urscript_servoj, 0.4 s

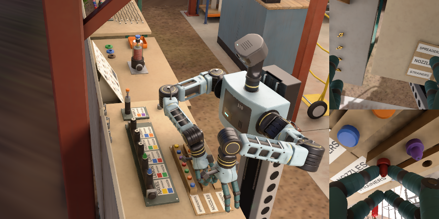R joints 86 1 -90 87 -77 71 45, 338 164 938, -26 33 -91, -79 -62 0, 7, tips 19 -12 130, 19 11 130, -19 7 129, -19 -8 129. L joints 135 64 -117 86 -72 106 -70, 462 401 1126, 0 0 -100, 0 -100 0, 112, tips 19 66 131, 19 -66 131, -19 -66 131, -19 66 131. Torso joints 675. Base. Camera 1113 1166 2076, -40 -74 -54, -89 45 5
servoj([1.4979, 0.0170, -1.5728, 1.5186, -1.3405, 1.2428, 0.7872]) # right
rq_move(238) # right
set_thumb([0.019, -0.012, 0.130]) # right
set_index([0.019, 0.011, 0.130]) # right
set_middle([-0.019, 0.007, 0.129]) # right
set_ring([-0.019, -0.008, 0.129]) # right
servoj([2.3641, 1.1242, -2.0341, 1.5054, -1.2653, 1.8558, -1.2228]) # left
rq_move(0) # left
set_thumb([0.019, 0.066, 0.131]) # left
set_index([0.019, -0.066, 0.131]) # left
set_middle([-0.019, -0.066, 0.131]) # left
set_ring([-0.019, 0.066, 0.131]) # left
set_torso([0.675])
set_base([0.000, 0.000, 0.0000])

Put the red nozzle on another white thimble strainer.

servoj([1.5648, 0.1281, -1.4905, 1.5621, -1.2608, 1.3453, 0.7465]) # right
rq_move(255) # right
set_thumb([0.019, -0.005, 0.128]) # right
set_index([0.019, 0.000, 0.127]) # right
set_middle([-0.019, 0.001, 0.127]) # right
set_ring([-0.019, -0.003, 0.127]) # right
servoj([2.3640, 1.1224, -2.0339, 1.5055, -1.2646, 1.8557, -1.2211]) # left
